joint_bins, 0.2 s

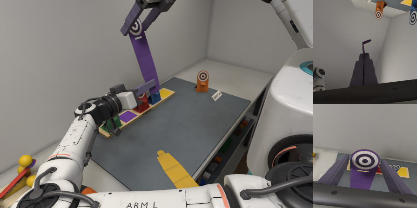R joints 134 14 -100 79 -88 80 65, 590 -39 1275, 70 0 -72, 0 -100 0, 82. L joints 80 40 -91 85 2 45 100, 519 -31 1098, 1 -100 0, 93 0 -38, 0. Torso joints 362. Base. Camera 102 443 1412, 54 -65 -53, -77 -64 -1

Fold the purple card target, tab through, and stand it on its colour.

126 128 127 128 126 125 127 164 128 128 128 128 128 128 128 1 128 128 128 128
